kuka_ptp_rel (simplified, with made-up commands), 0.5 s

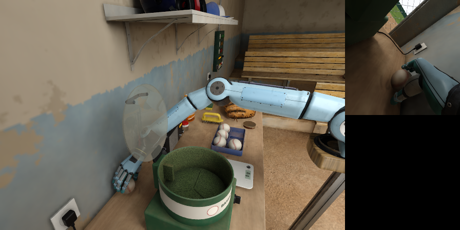R joints 13 82 35 59 32 41 -127, 940 149 43, 24 29 -93, -2 96 29, 92, tips 15 -7 125, 21 98 127, 4 103 125, -12 102 122, -28 101 104. Torso joints 788. Camera 498 613 661, 38 -82 -43, -92 -40 -4

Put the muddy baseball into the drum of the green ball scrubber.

PTP_REL {A1 -0.17, A2 0.27, A3 -0.03, A4 -0.48, A5 -0.14, A6 0.26, A7 -0.25}
GRIP(65.0)
SET_thumb({thumb_x 0.0, thumb_y 22.9, thumb_z 1.8})
SET_index({index_x -0.2, index_y -10.0, index_z 2.0})
SET_middle({middle_x 0.0, middle_y -9.8, middle_z 0.9})
SET_ring({ring_x 0.0, ring_y -3.7, ring_z 0.0})
SET_little({little_x 0.0, little_y -1.3, little_z 0.6})
